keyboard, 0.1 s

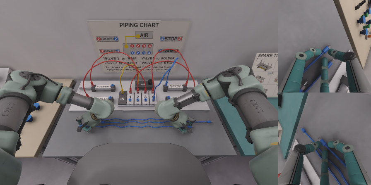R 275 642 286, 67 74 0, -74 67 -1, 21, tips 0 -18 147, 16 9 147, -16 9 146. L -318 643 293, -67 74 1, -74 -67 2, 21, tips 0 19 147, 16 -9 146, -16 -9 147. Base. Head 0 50. Camera 670, 0 77 64, 100 0 0

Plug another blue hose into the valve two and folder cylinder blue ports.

R> f2 L> f2 x1
